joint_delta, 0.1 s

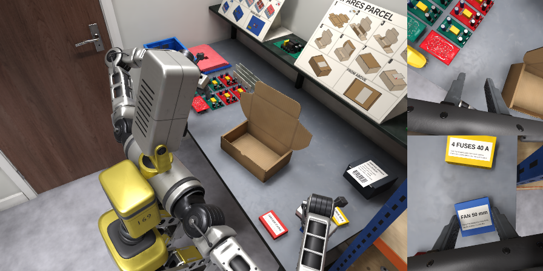R joints 131 95 -122 124 -95 86 -151, 359 -391 17, 26 1 -97, 2 -100 -1, 56. L joints 143 59 -110 122 -76 87 -107, 395 230 181, 42 2 -91, 21 -98 8, 36. Torso joints 231. Base. Camera -149 -515 876, 41 57 -71, 80 -60 -3

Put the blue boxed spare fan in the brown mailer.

R502499504499504505500492 B500500500
